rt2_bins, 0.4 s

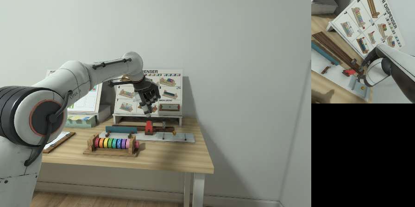R 771 -114 914, 9 -26 -96, 99 8 7, 22, tips 21 36 176, 22 98 178, 9 61 105, -14 57 94, -30 56 84. Base. Camera -17 -298 1169, 95 18 -25, 18 -98 -1

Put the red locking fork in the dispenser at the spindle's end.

0 128 128 122 128 128 128 225 128 132 128 128 124 128 128 128 128 128 128 128 128 128 128 128 128 128
